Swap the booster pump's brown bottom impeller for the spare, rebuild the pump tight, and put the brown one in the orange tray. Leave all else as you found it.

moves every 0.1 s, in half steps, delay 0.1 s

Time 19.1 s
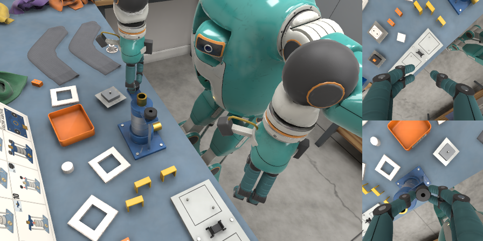C548 R482614383500600500495500600023t500479645i512519646m488518646e451558451 L542596308500600500533500595030t500524645i512476647m488476647e611566304

R498498502500564500500t500498500i500503500m500503500e500490502
R498500502500604502500t500498500i500503500
R500500500500610502500m500502500
R500500500500612500500t500499499
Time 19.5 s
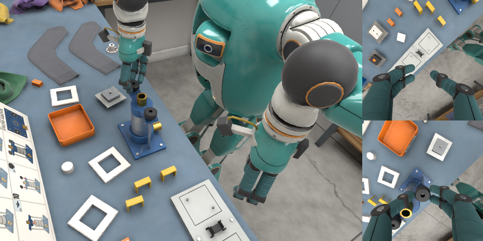C548 R482614384499600500539500592030t500476645i512522646m488521646e451557452 L542596308500600500533500595030t500524645i512476647m488476647e611566304

R500500500500612500500i500501500m500502500e502488500
R500500500500612500500t500499500i500501500m500502500
R500500500500610500500i500501500
R498502500500610500500m500502501e500488502
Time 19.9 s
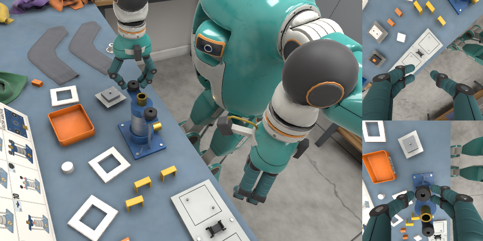C548 R482614383500600500595500532032t500475645i512524646m488523646e451555452 L542596308500600500533500595030t500524645i512476647m488476647e611566304

R498500500500610500500i500501500
R500498502500610500500
R502498502500612500500e504484503
R502500500500612500500
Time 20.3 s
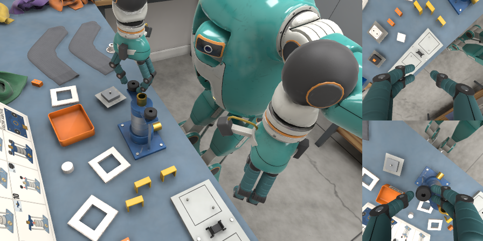C548 R482614384500600500588500452034t500474645i512525646m488525647e451553452 L542596308500600500533500595030t500524645i512476647m488476647e611566304

R500500500500610500500
R500502502500610500500
R500500500500610500500e502482500
R500500500500612500500
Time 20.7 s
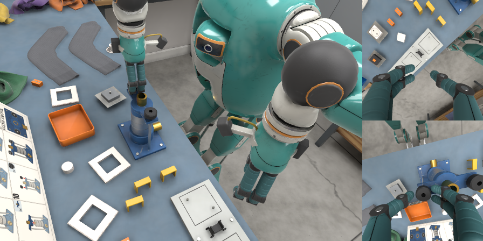C548 R482614384500600500523500403034t500474645i512525646m488525647e452551452 L542596308500600500533500595030t500524645i512476647m488476647e611566304

R500500500500612500500
R502496500500610500500e506480499
R502500500500610500500
R500500500500610500500
